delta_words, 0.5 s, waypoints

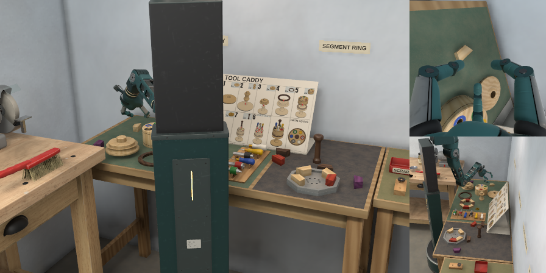R -306 652 2077, 14 71 69, 92 -34 17, 59, tips 0 -38 152, 33 19 152, -32 19 152. Base. Camera 760, -1 35 94, 100 2 0

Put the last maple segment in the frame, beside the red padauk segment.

R left 30 down 22 away 8 ccw 3 open 1t500499500i500500500m500500500 B500500500
